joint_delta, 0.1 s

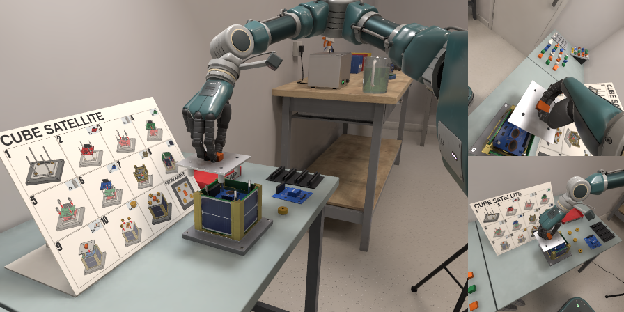R joints 118 44 -119 106 127 -44 -34, 498 -42 199, 0 0 -100, 21 98 0, 15, tips 15 33 124, 23 62 125, 7 62 125, -10 43 56, -22 41 51. Torso joints 630. Base. Camera 269 620 420, 26 -91 -31, -96 -27 -1

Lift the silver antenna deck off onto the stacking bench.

R474419497470485552546486t502519493i499491497m499491496r500500500l500500500 B500500500
